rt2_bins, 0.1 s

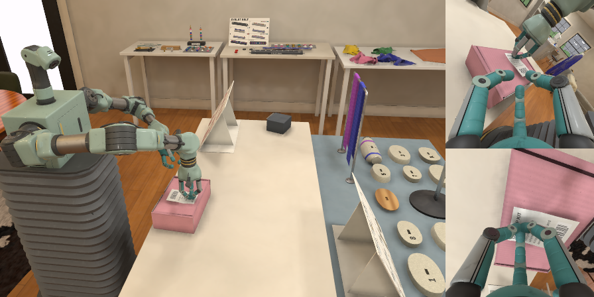R 557 -25 95, 1 0 -100, -94 35 -1, 0, tips 0 -5 146, 6 5 146, -6 5 146. L 451 134 149, 51 -84 -18, -19 -32 93, 24, tips 0 20 147, 17 -10 146, -18 -10 147. Base. Camera 843 -1144 942, -12 87 -48, 99 13 -2

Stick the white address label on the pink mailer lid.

0 128 128 128 128 128 128 254 128 128 128 128 128 128 128 128 128 129 133 129 128 128 128 212 128 128 128 128 128 128 128 128 128 128 128 128
